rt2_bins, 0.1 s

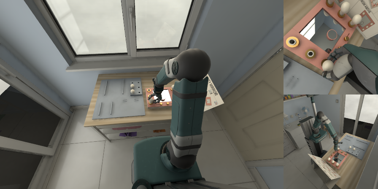R 480 39 843, 7 60 -80, -11 -79 -60, 41, tips 15 19 124, 24 75 125, 6 75 125. Base. Head -5 52. Camera 15 166 1528, 61 -6 -79, -9 -100 0

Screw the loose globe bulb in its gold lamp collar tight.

0 129 128 128 128 127 169 142 128 128 128 128 129 128 128 128 128 128 128 128 128 128
